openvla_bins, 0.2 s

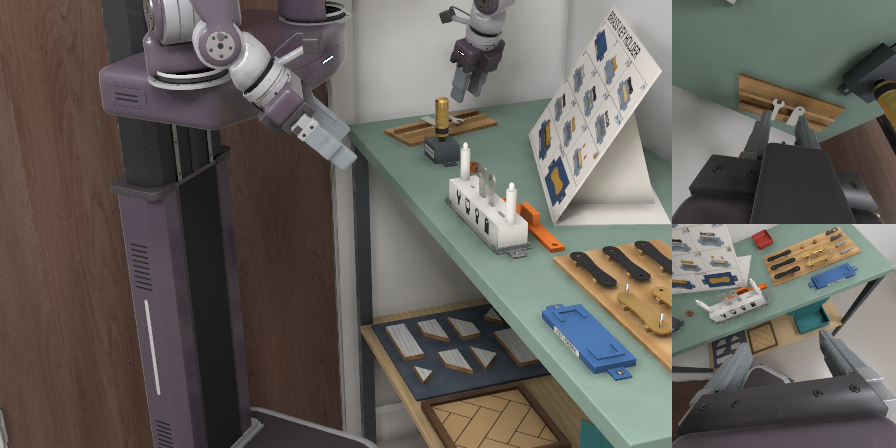R 7 -112 1428, 73 58 36, 8 45 -89, 94. L 262 -267 2047, -15 71 68, -79 32 -51, 36. Base. Camera 737, -4 -90 -43

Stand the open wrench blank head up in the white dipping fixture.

128 128 128 128 128 128 255 120 122 151 158 125 158 99 128 128 128
